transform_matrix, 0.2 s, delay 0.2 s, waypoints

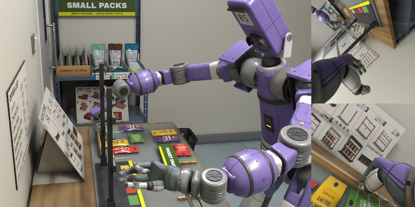R 573 -538 65, 4 -1 -100, 96 -27 4, 0, tips 15 36 124, 16 57 125, 7 44 65, -10 41 57. L 766 267 251, 99 -11 11, 10 99 11, 40, tips 15 -19 125, 24 -74 125, 7 -74 125, -10 -40 66. Base. Camera 1111 1102 757, -43 -85 -31, -89 45 2
right matrix: 0.266 0.963 0.036 0.573 0.964 -0.266 -0.012 -0.538 -0.002 0.038 -0.999 0.065; gripper: 0.000; thumb: 0.015 0.036 0.124; index: 0.016 0.057 0.125; middle: 0.007 0.044 0.065; ring: -0.010 0.041 0.057
left matrix: 0.123 0.097 0.988 0.766 0.094 0.990 -0.109 0.267 -0.988 0.106 0.112 0.251; gripper: 0.040; thumb: 0.015 -0.019 0.125; index: 0.024 -0.074 0.125; middle: 0.007 -0.074 0.125; ring: -0.010 -0.040 0.066
base: 0.000 0.000 0.000

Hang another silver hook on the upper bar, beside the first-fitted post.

right matrix: 0.267 0.963 0.046 0.571 0.964 -0.266 -0.013 -0.494 -0.001 0.048 -0.999 0.118; gripper: 0.001; thumb: 0.016 0.046 0.121; index: 0.018 0.046 0.122; middle: 0.007 0.045 0.063; ring: -0.010 0.043 0.056
left matrix: 0.117 0.104 0.988 0.766 0.099 0.988 -0.116 0.267 -0.988 0.111 0.105 0.252; thumb: 0.014 -0.019 0.124
